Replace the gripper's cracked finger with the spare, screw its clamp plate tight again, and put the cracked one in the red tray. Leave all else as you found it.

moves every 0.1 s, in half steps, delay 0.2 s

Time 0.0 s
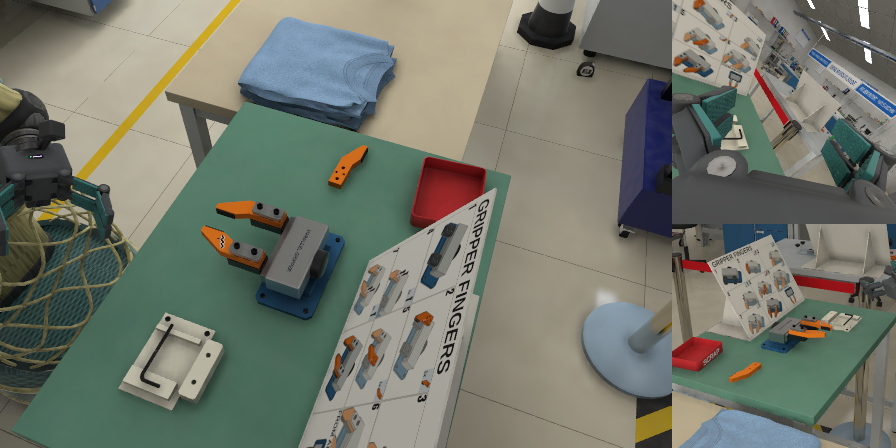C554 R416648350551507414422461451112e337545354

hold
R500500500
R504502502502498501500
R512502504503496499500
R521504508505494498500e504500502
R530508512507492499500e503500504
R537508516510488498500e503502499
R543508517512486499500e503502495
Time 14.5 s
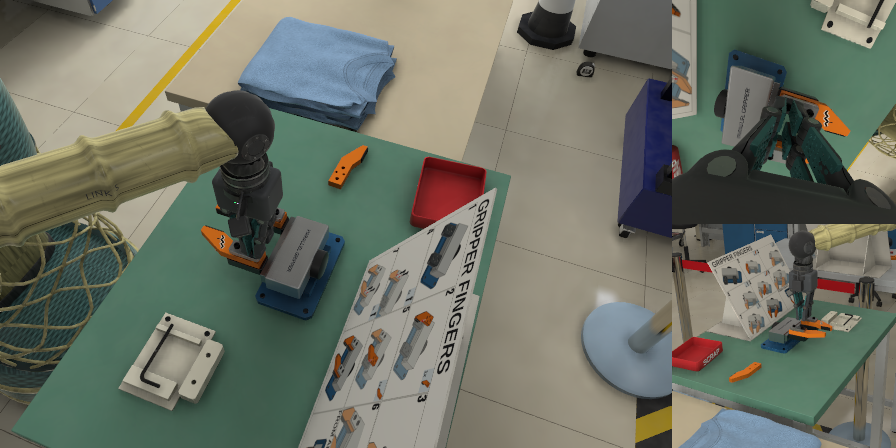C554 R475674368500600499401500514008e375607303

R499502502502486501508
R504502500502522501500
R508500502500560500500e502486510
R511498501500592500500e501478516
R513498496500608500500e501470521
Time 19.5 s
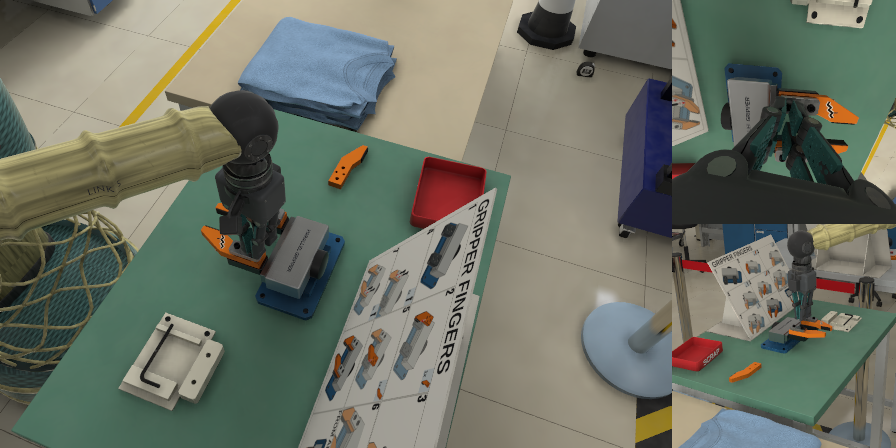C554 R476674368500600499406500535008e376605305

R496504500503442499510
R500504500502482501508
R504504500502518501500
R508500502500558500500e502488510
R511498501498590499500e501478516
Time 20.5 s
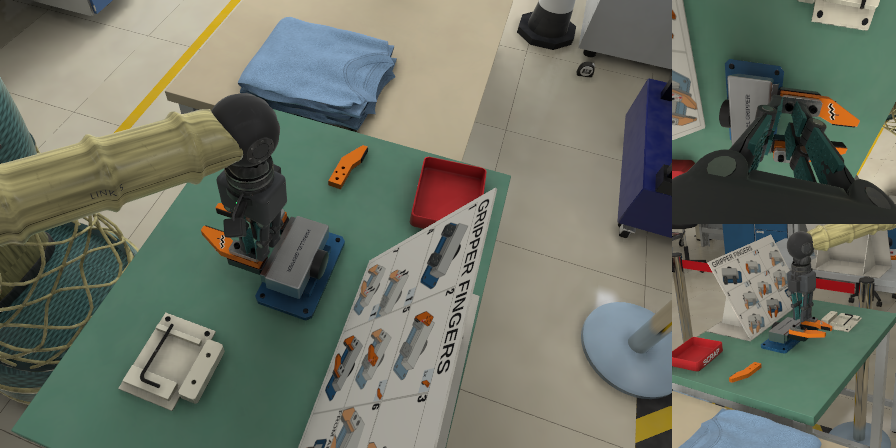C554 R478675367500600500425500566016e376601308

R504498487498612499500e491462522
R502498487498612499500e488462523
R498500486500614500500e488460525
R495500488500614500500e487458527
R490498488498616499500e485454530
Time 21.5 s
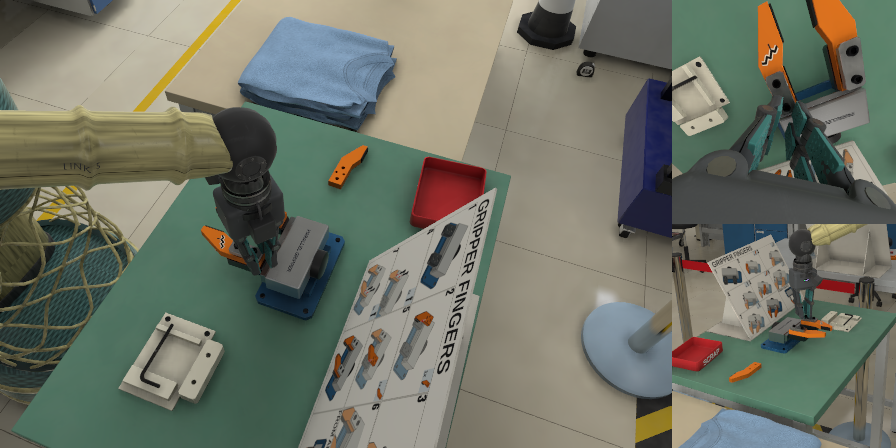C554 R476675361500600500595500530016e369578324

R485498504498614499500e488450564
R487498507498618499500e490450573
R491498509498594499500e493464564
R495500506500562500484e496474554
R497500501500520500500e498484530
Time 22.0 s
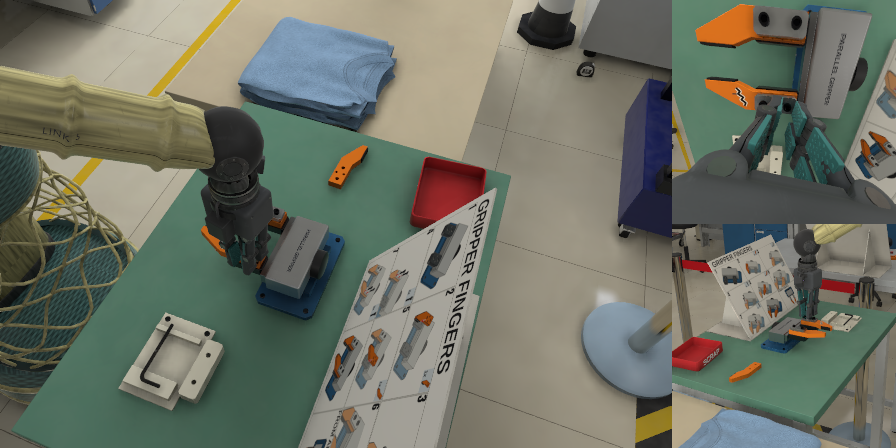C554 R472675362500600500572500431016e367566341

R501498498500484500500
R504498496500440500500
R510498494500404500500e504536433
R514498494502384501500e508548421
R515500496502378501500e511554425
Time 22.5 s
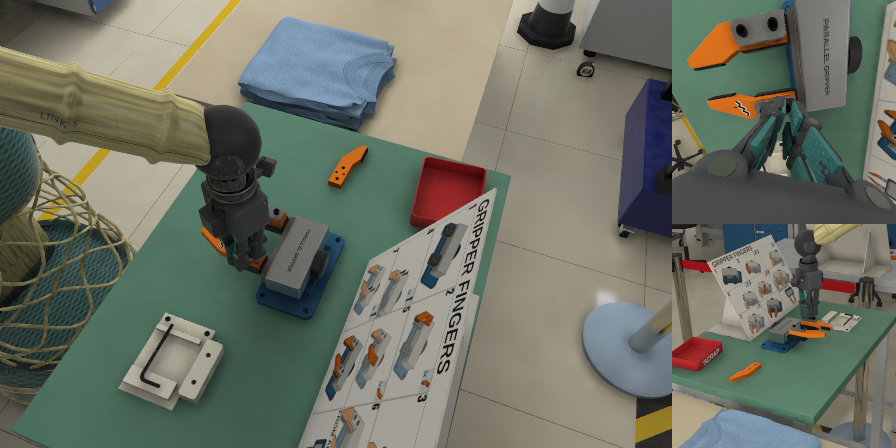C554 R473675362500600499580500440008e367568338

R516500499502382501500e512554435
R516500504503384499500e513552442
R515500505503386499500e512550448
R513500509501386498500e513550455
R512500513501384498500e513548460
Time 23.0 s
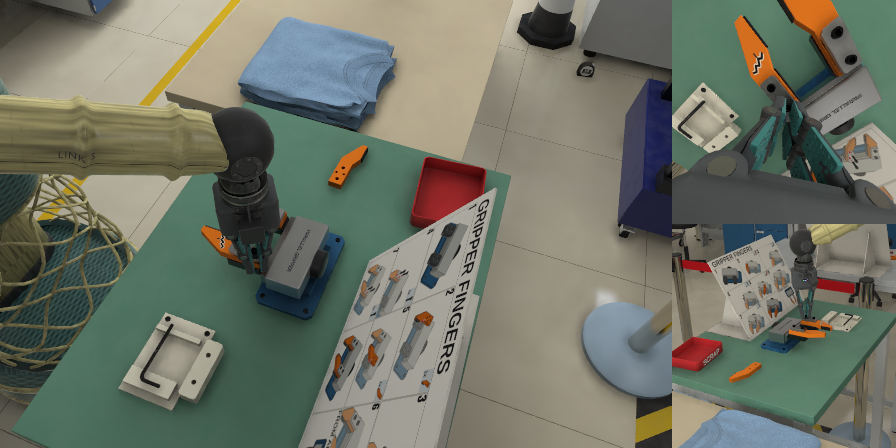C554 R476675361499600500590501544008e370581322

R509500513503384499500e514548462
R506500514503384499500e514546467
R504500515502386501500e512546470
R501502516502386501500e510544471
R497500514503388499500e507540472
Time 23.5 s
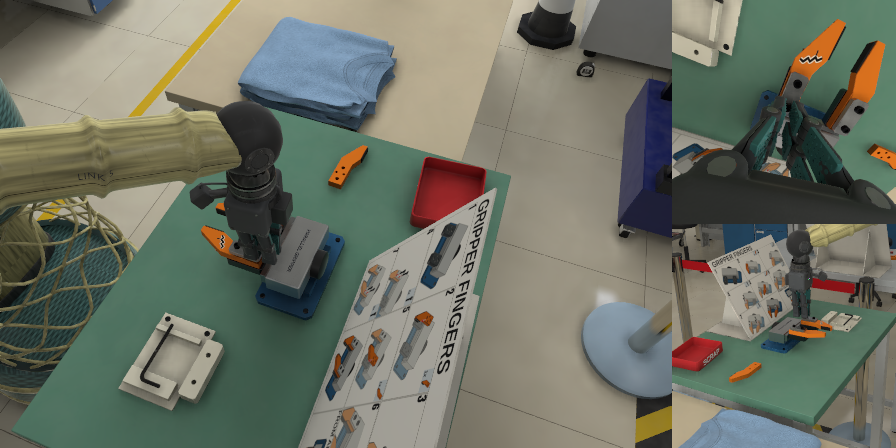C554 R478674364500600499505501600008e374593313

R496500513503388499500e505538471
R494502513502390501500e504538473
R491502509502390501500e504536475
R490502506504390502500e501536476
R489502504504390502500e499536475
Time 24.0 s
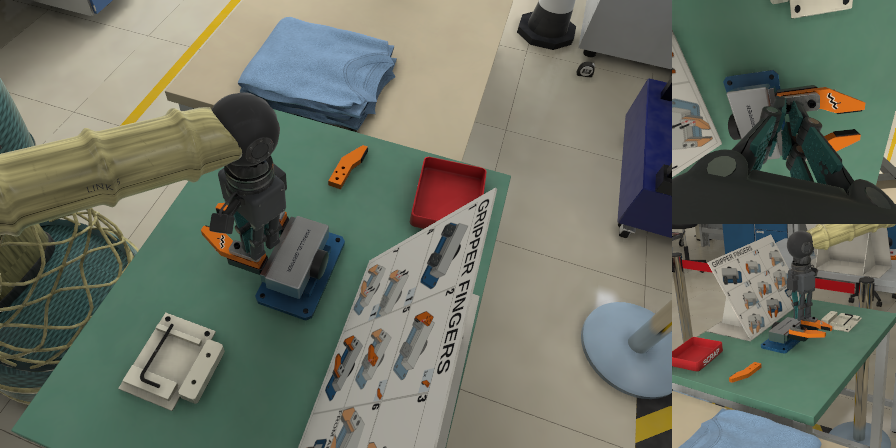C554 R477674367500600499417501555008e375602307

R492502503502412501500e499530479
R496502500502440501500
R498502499502466501500
R502502501
hold
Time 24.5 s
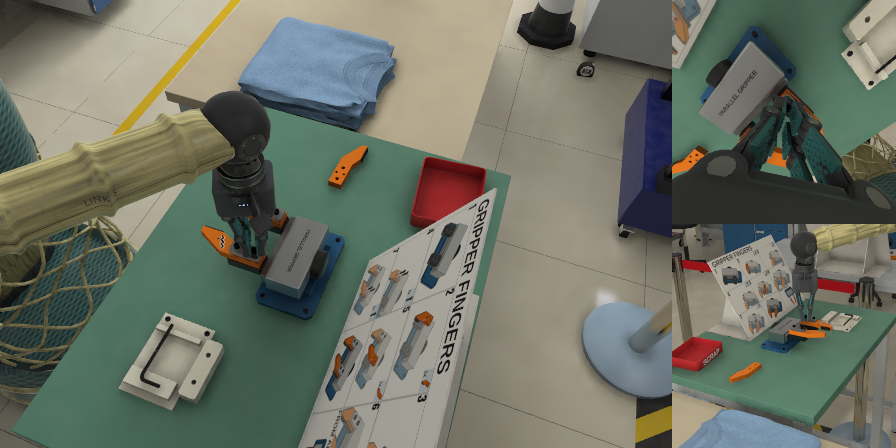C554 R474674368500600500402500481008e375608303

hold
R504502502501514498510
R506502501501536498508e502494505
R511502501500568500500
R513500500498594499500e504474520
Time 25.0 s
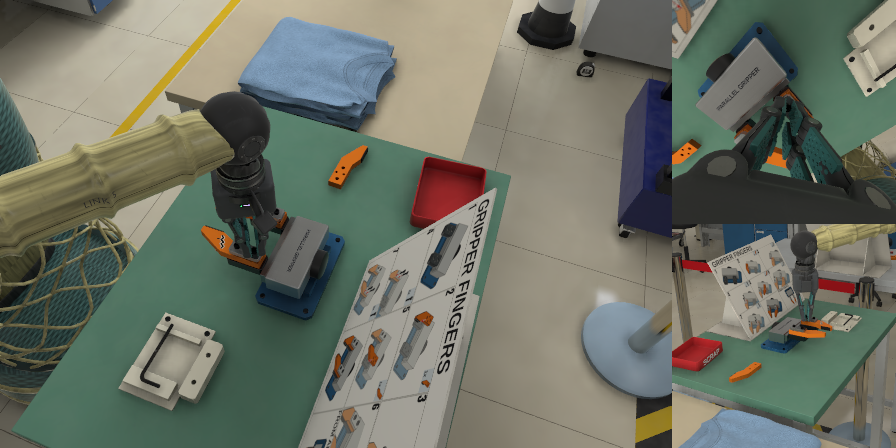C554 R475674368500600501401500486017e375607303

R512498499498606499500e501472521
R512500495500610500500e498470521
R511500492500610500500e496466522
R507498490498608499500e496464522
R505498489498610499500e493464523
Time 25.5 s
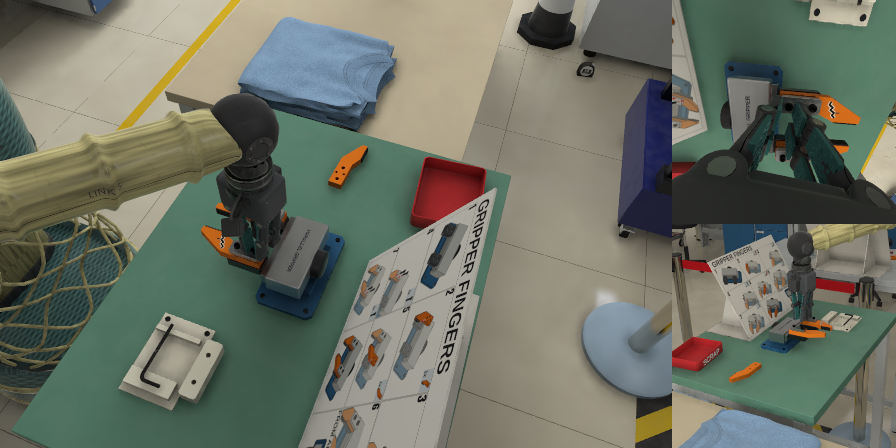C554 R478675367500600501428500569016e375600309

R504498487500612500500e490464524
R501498485500614500500e488462523
R496498487498614499500e488458525
R493500487498614499500e486456529
R492498489498614499500e486454533
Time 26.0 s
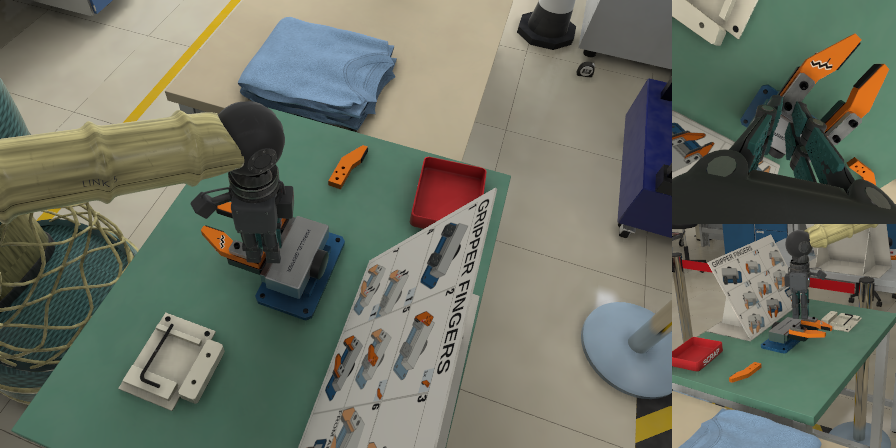C554 R479675363500600500524500597016e373589315

R489498490500614500500e484454537
R487498494500612500500e484452541
R487498496498614499500e484452546
R485498499498616499500e487450554
R483500503498620499500e487448563
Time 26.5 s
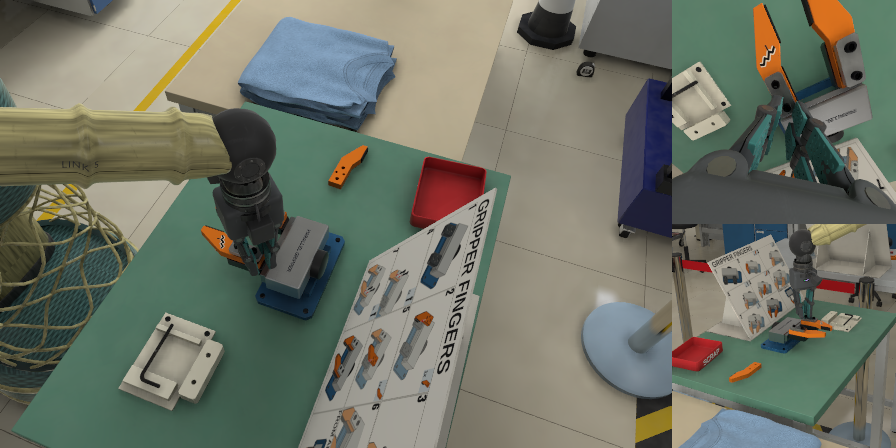C554 R476675361500600500596500527016e369577326

R486498506498620499500e489448571
R487498507500614500500e492454574
R492498507500586500500e493468559
R496498504500550500484e497482537
R500500500500508500500
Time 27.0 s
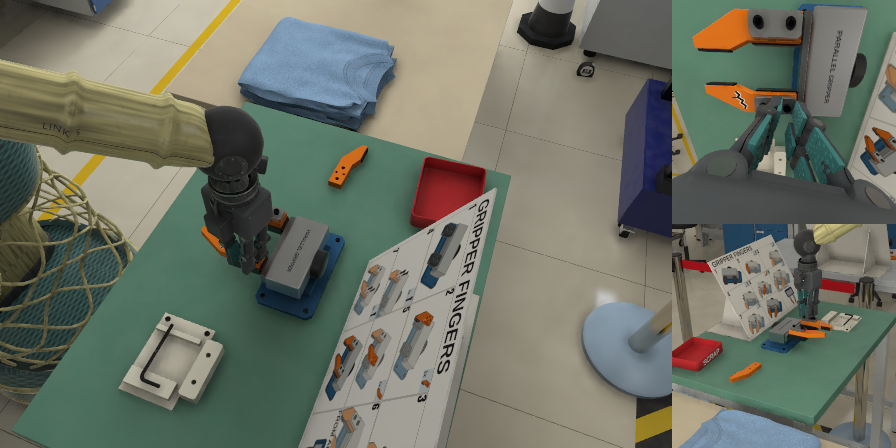C554 R472675362500600500570500428016e367565343

R504500497500472500500
R507502495500430500500e503528448
R511502492500396500500e506544425
R514502494500382500500e510550422
R517502497500378500500e512554430
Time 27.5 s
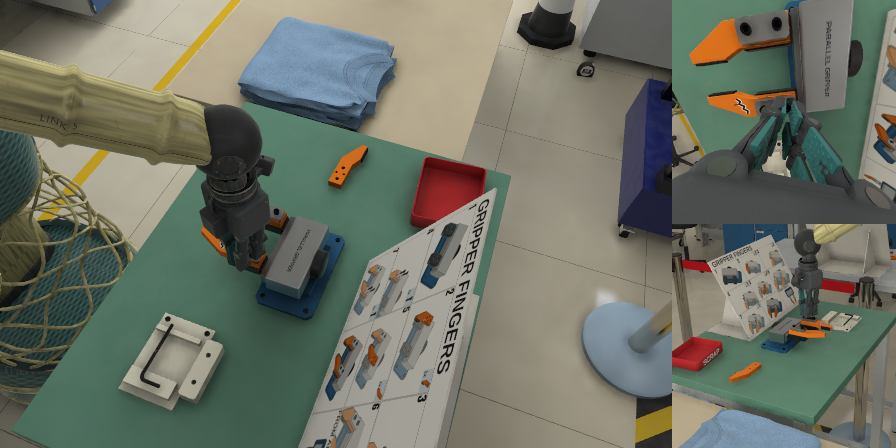C554 R473674362500600500583500445008e367569336

R517502502502380501500e515554438
R516502504502384501500e513552446
R514502507503384499500e515552452
R513502509503384499500e515552456
R512502513503384499500e514548462
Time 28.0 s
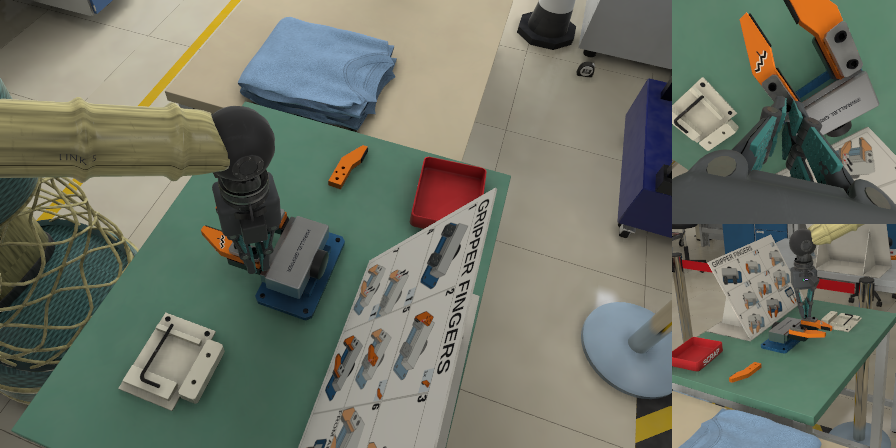C554 R477674361499600499587501549008e371583321

R509502513503384499500e513548464
R506502514503384499500e512546468
R504502515503384499500e511544470
R501502516503386499500e510542471
R497502514503388499500e507540472
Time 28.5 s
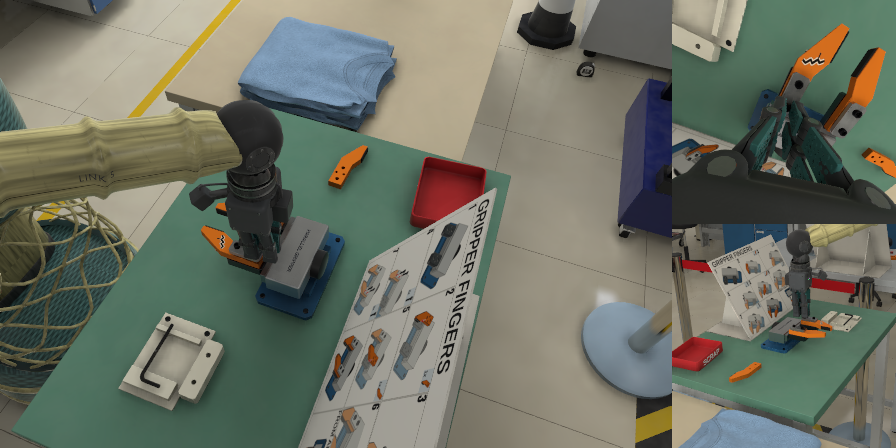C554 R478674364500600499498501600008e374594312

R496502513503388499500e506540474
R493504510502390501500e504540473
R491504509502388501500e504538475
R490504506502388501500e502538474
R489504504504394502500e499536475
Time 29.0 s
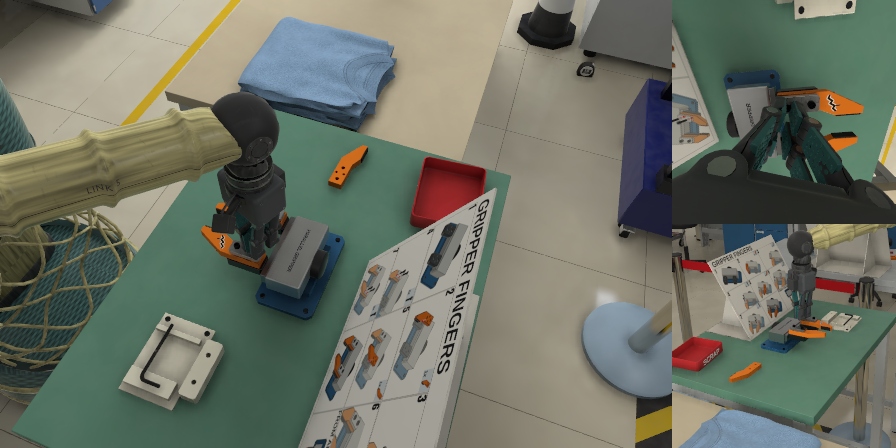C554 R477674367500600499414500550008e376603306

R493504501504418502500e499528479
R497504501502450501510
R502504501502490501508
R504504502502524501500
R507500499501564498500e500486509
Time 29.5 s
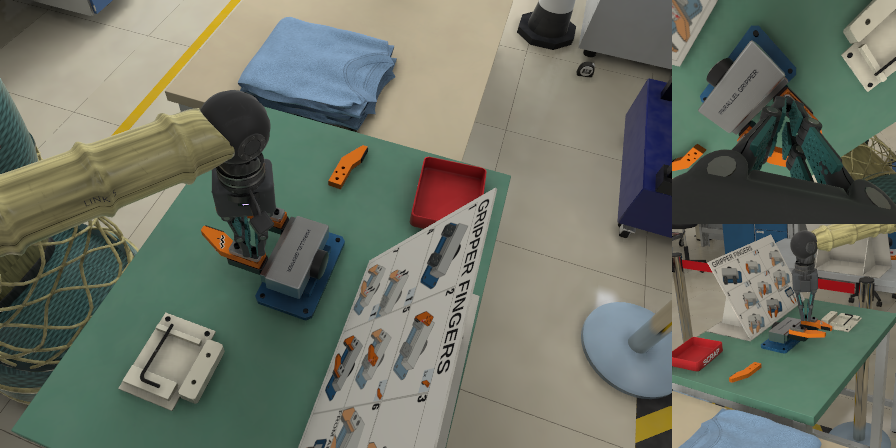C554 R475674368500600500402500482018e376608303

R512498499498594499500
R514498498498606499500e501474521
R513498496500608500500e499472520
R509500491500608500500e495468520
R508498488498610499500e494464521
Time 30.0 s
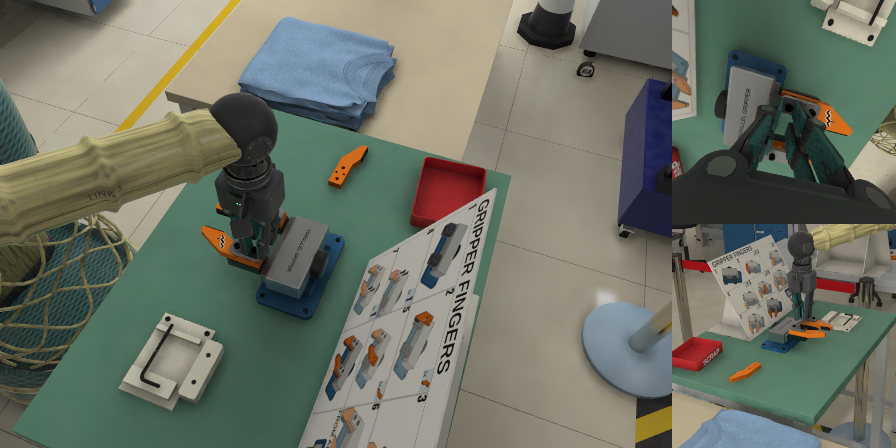C554 R477675368500600500415500552016e376602307

R505498489498610499500e492466521
R504498488498612499500e490462524
R500500487498614499500e488460525
R498498486500616500500e486458524
R495498488501616498500e485456526
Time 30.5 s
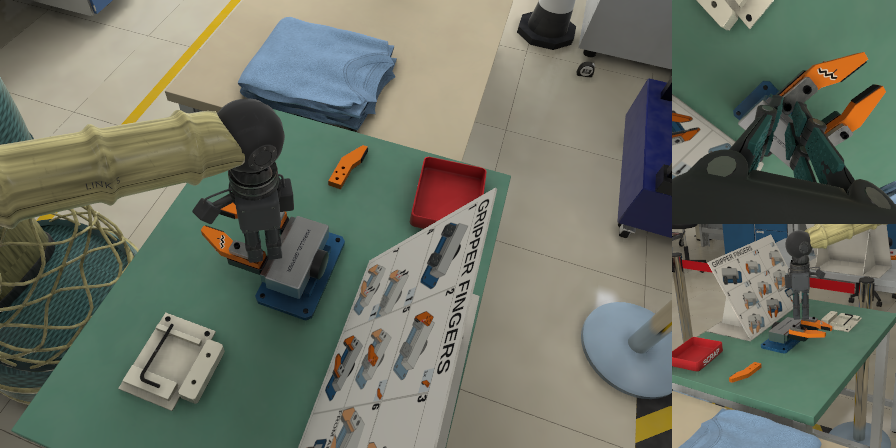C554 R479675364500600500502500600016e374592314

R490498488498614499500e483456530
R487500489498614499500e485454535
R488498492500614500500e485452539
R487498496500612500500e484452546
R485498499498614499500e485450553
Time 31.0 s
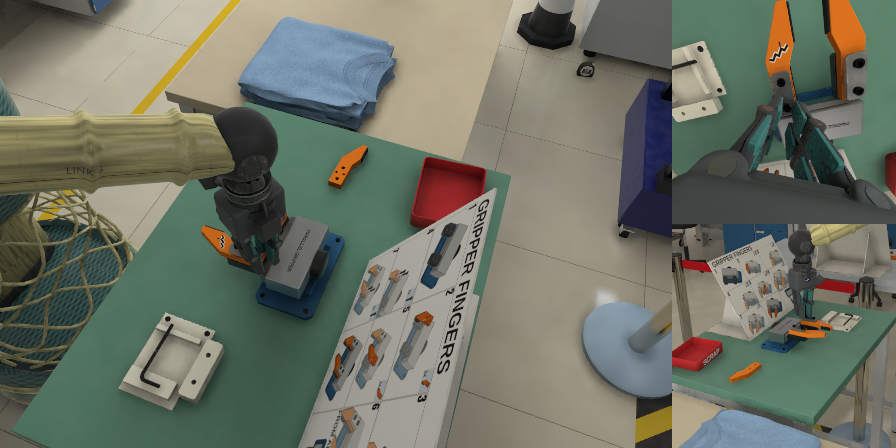C554 R477675361500600500589500546016e370580322

R485498504498614499500e487450558
R486498506500616500500e489450566
R487500507500614500500e491454572
R489498508498590499500e495466560
R495498506498556499500e497474552
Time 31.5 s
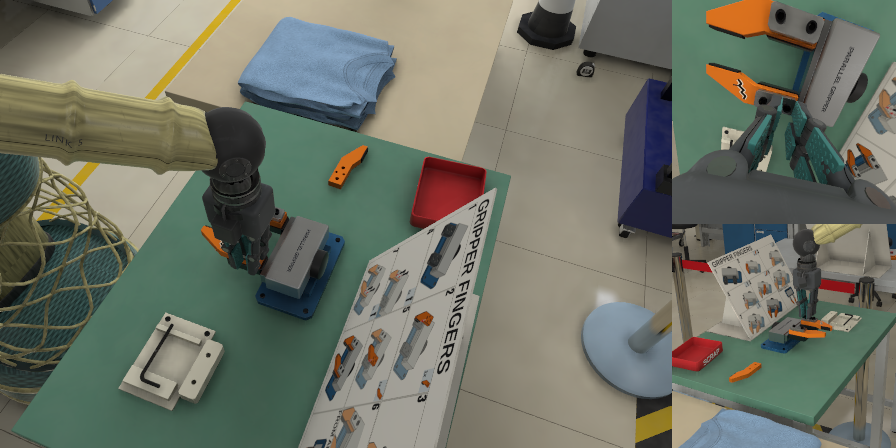C554 R473675361500600500582500443016e367567339

R499498502500526500500e499484538
R499500502500508500500
hold
hold
R501502498500484500484
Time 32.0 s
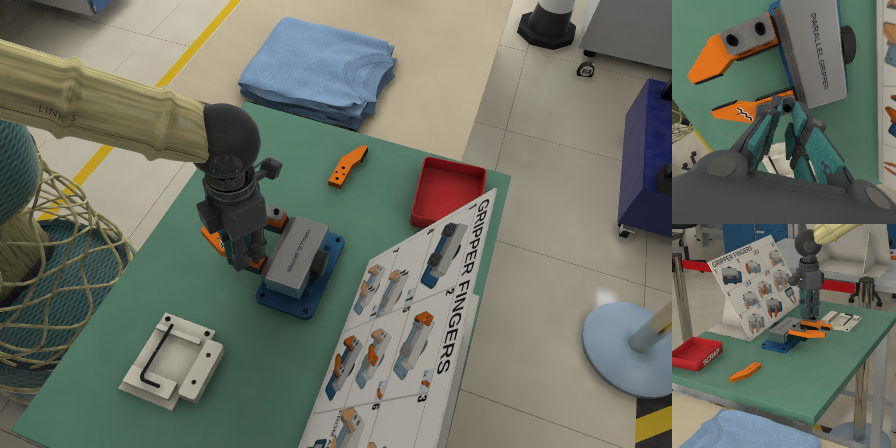C554 R472674363500600500556500417016e366563347

R504500497500462500500
R508500493500428500500e505528445
R513500493502396501500e509542424
R514500494502382501500e511550423
R517500497500380500500e512554430
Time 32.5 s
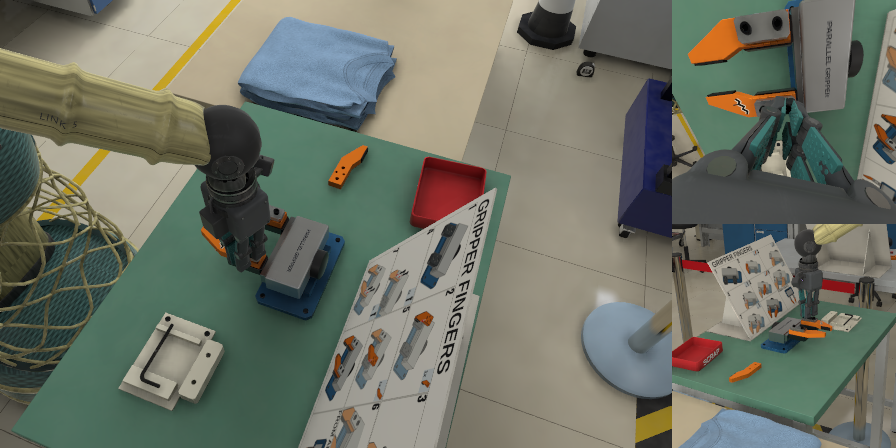C554 R473675362500600499584500445008e367569336

R517500502500382500500e513554437
R516500504502384501500e515552447
R514500507503386499500e515550452
R513500509503386499500e513550455
R512500513503384499500e514548462
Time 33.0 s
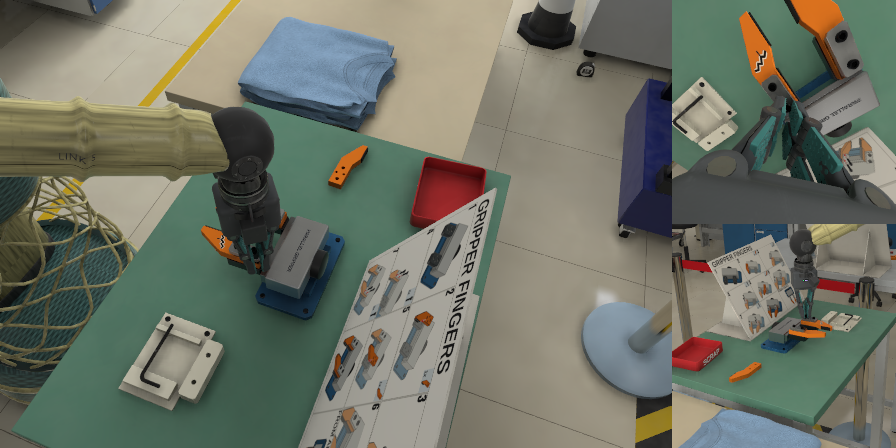C554 R477675361499600499587501550008e371582321

R509500513503384499500e513546464
R506500514503386499500e513544469
R504500515503386499500e511544470
R501500516503386499500e510544471
R497500514503390499500e505540471
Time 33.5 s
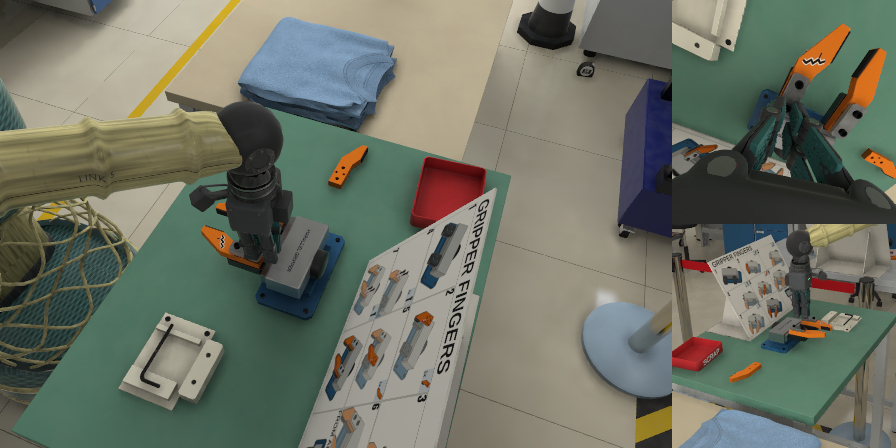C554 R478675364500600500498500600008e374594313

R496500513503390499500e506538474
R493502510502390501500e504536475
R491502509502390501500e503536477
R490502506502390501500e501536476
R489502504502394501500e499534475
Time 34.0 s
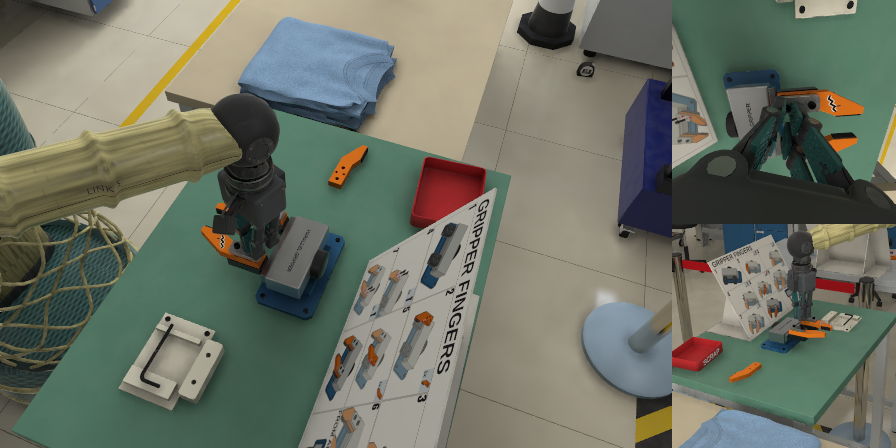C554 R477675367500600499413500550008e375603306

R493502501502420501500e498526481
R497502501502452501510
R502502501502490501508
R504500502500526500500
R506498501500566500500e501482512
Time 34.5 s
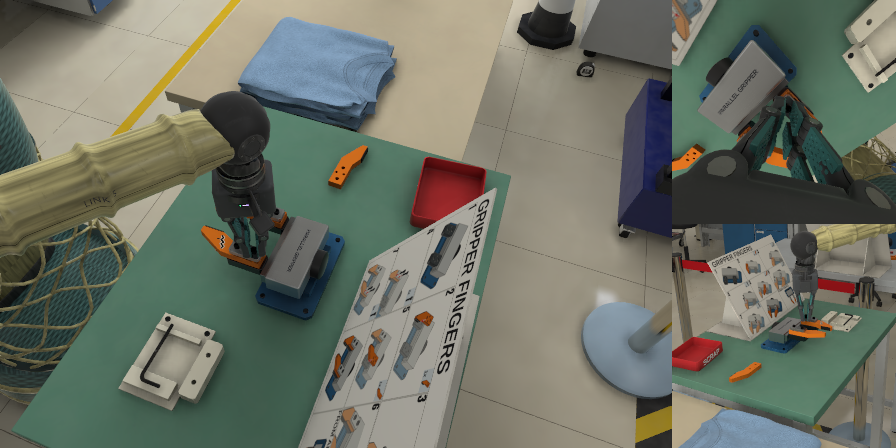C554 R475675368500600500402500482019e375608303

R512498499500594500500
R514500498500606500500e501472521
R512500495498610499500e498470521
R510500494498610499500e496468521
R507498490498608499500e494466521
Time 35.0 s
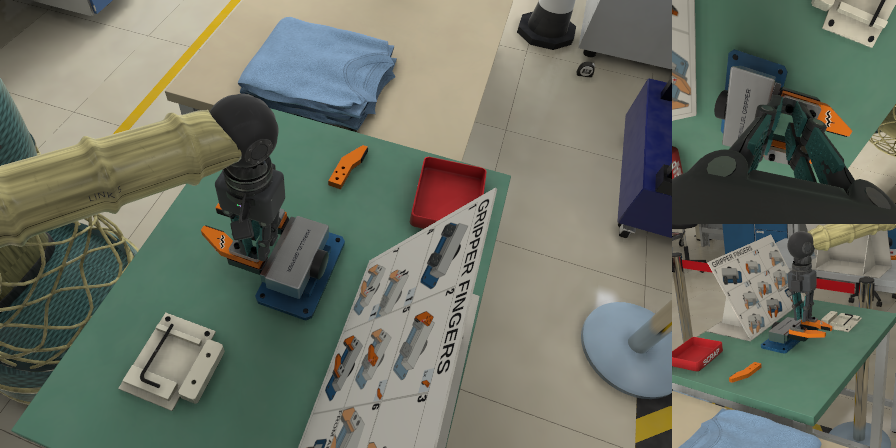C554 R477675368500600501415499553016e376601308

R506498487498610499500e493464523
R504498487500612500500e490462524
R500498487501614498500e488460523
R497500487498614499500e487458527
R493500487498614499500e488458530
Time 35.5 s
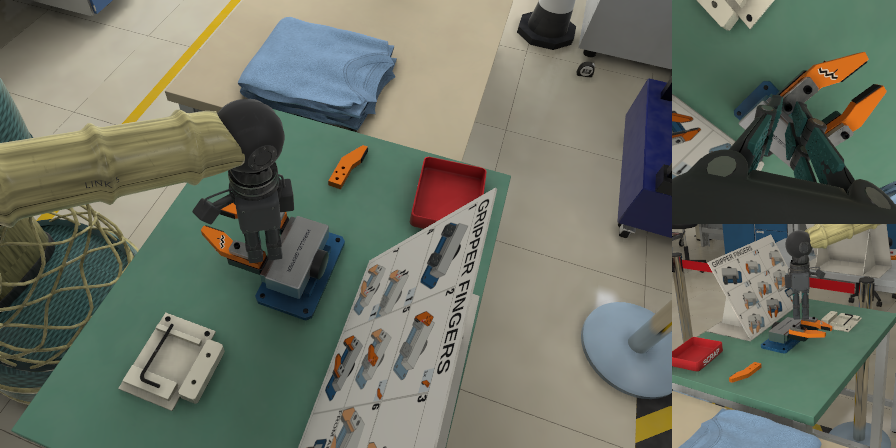C554 R479675364500600500502500600016e373592314

R492498489498614499500e485456530
R490498488500614500500e485454535
R488498492500614500500e486452542
R486498497498614499500e484450546
R484498501498616499500e484448555
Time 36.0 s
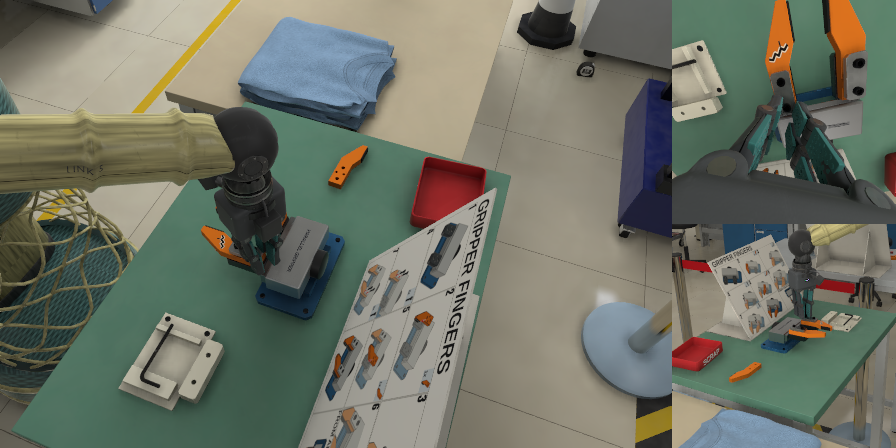C554 R477675361500600500589500546016e370580323

R484498501500618500500e487448563
R487498504500618500500e488450570
R487498509498614499500e492454574
R489498508498586499500e496468558
R496498504500552500484
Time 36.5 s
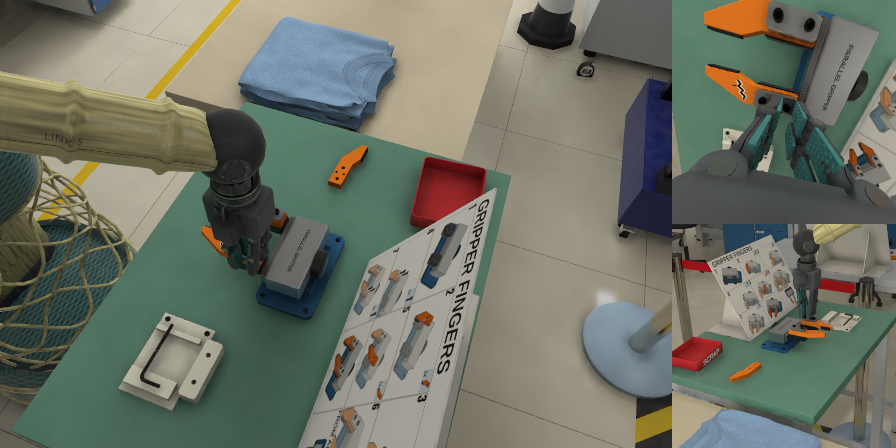C554 R473675361500600500582500442016e367566340

R500500500500508500500
R504502497500470500500
R507500495500428500500e503528448
R511500492500398500500e507544428
R514502494502382501500e511552423
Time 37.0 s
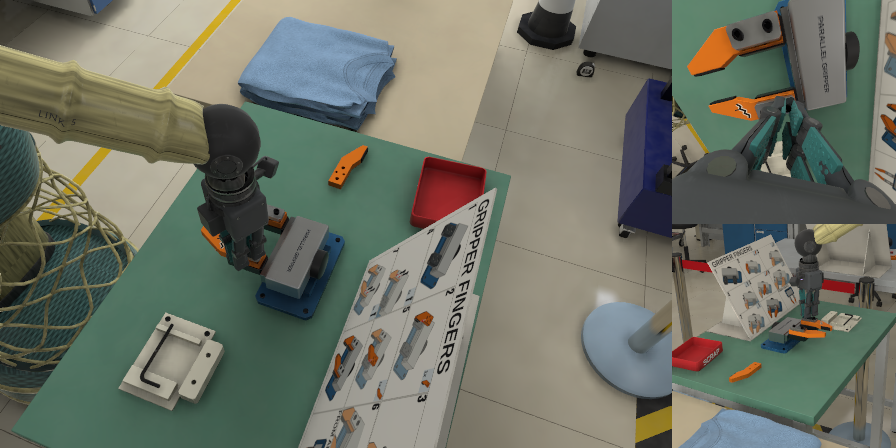C554 R472675362500600500572500430008e367567340

R517502497502380501500e514554431
R517502502500380500500e515554438
R516502504501382498500e514554445
R516502508502384501500e515552452
R513502509502386501500e516550459
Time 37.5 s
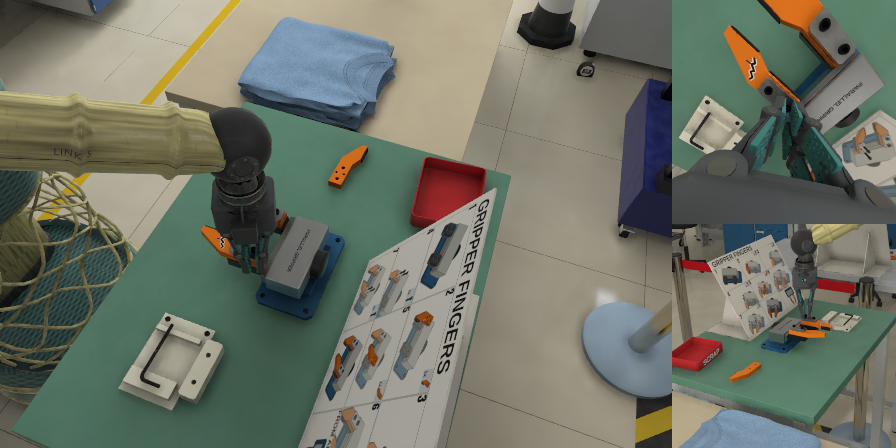C554 R476674361500600499595501530008e370580323

R512502513503384499500e514548462
R509502513503384499500e512546466
R506502514503384499500e512546468
R504502515503384499500e511544470
R499502515503386499500e510542471
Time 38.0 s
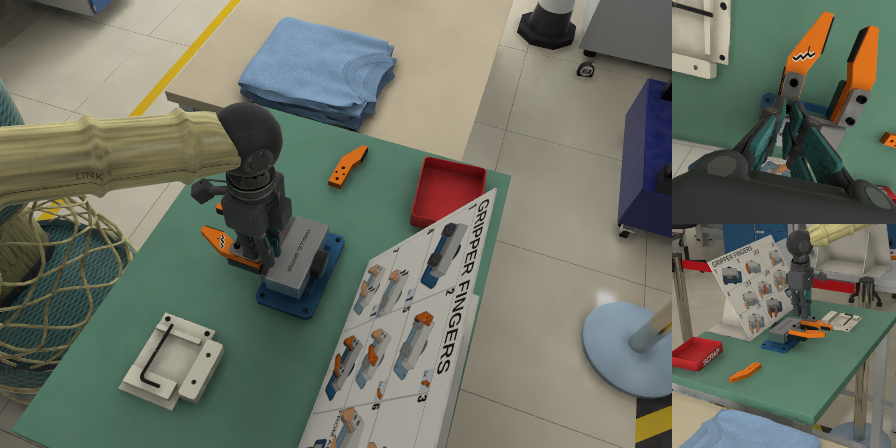C554 R478674364499600499519501598008e374592314

R497502514503388499500e507540472
R494502513503388499500e504538473
R493502510503390499500e504538473
R491502509502390501500e504538475
R488502505502390501500e501536476
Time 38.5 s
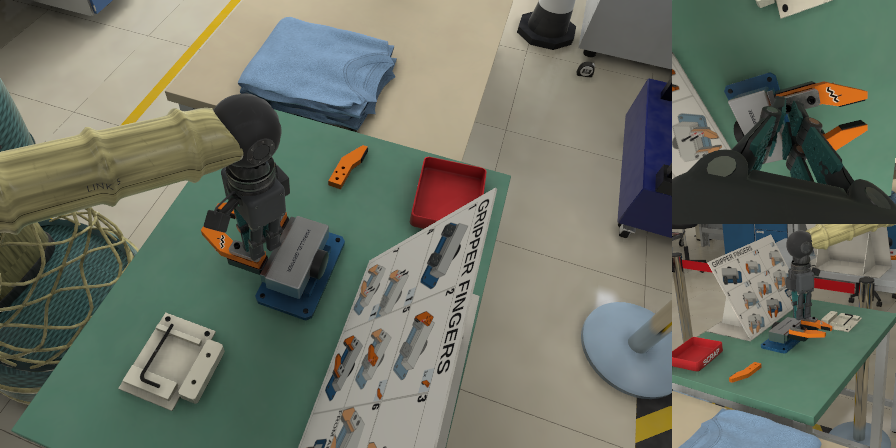C554 R477674367500600500425500566008e375602307

R489502504502394501500e500534478
R493502501502418501500e500526482
R496502500500446500500
R500500500500474500500
R502498501
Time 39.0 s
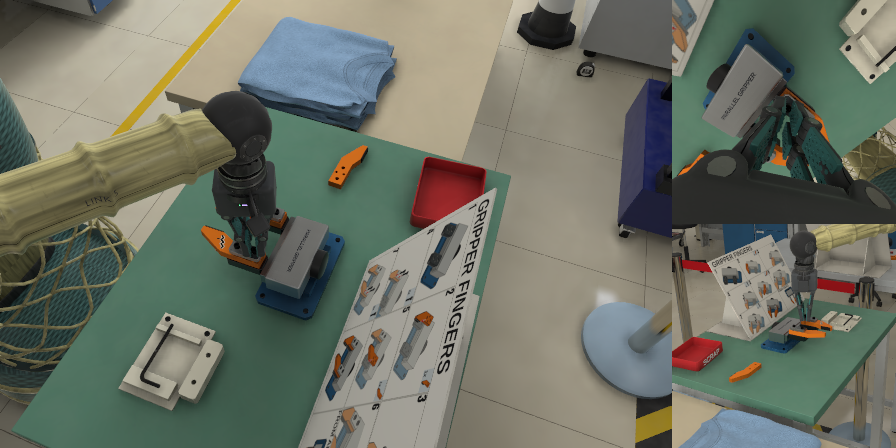C554 R474674368500600500401500486008e375608303

R502494501
R502492501501498498500
hold
hold
hold
